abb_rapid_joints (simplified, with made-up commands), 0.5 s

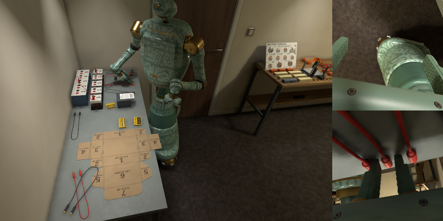R joints -40 31 14 95 107 -119 76, 21 -352 16, -43 57 -70, -79 -61 -1, 21. L joints -14 15 -9 132 55 -127 63, 283 237 122, 19 0 -98, 0 -100 1, 110. Torso joints 479. Base. Camera 1256 755 1036, -67 -38 -64, -53 84 6
T_ROB_R: MoveAbsJ [-39.5,30.9,14.0,94.9,107.0,-119.0,75.5], v10, fine, tool0;
T_ROB_R: g_MoveTo 21.1;
T_ROB_L: MoveAbsJ [-13.9,15.4,-9.5,131.8,54.8,-127.3,63.2], v10, fine, tool0;
T_ROB_L: g_MoveTo 110.0;
Set_torso [479.0];
Set_base [0.0,0.0,0.0];

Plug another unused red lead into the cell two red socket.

T_ROB_R: MoveAbsJ [-39.4,30.9,13.9,94.9,106.5,-119.0,75.9], v10, fine, tool0;
T_ROB_R: g_MoveTo 0.0;
T_ROB_L: MoveAbsJ [-13.9,15.3,-9.5,131.8,54.8,-127.5,63.3], v10, fine, tool0;
Set_base [0.0,0.1,0.0];
